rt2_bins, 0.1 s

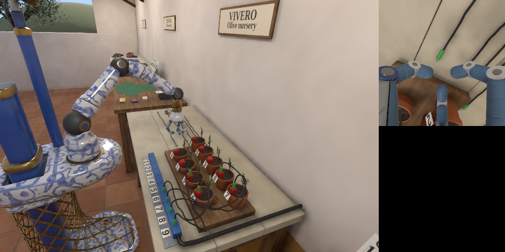R 570 57 92, -1 -1 -100, 99 -12 -1, 30, tips 0 -23 133, 20 12 133, -20 12 132. Base. Camera 143 -928 680, 41 79 -45, 89 -45 3

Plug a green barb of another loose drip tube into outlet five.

0 128 128 123 128 128 128 200 128 128 128 128 128 128 128 128 128 128 128 128
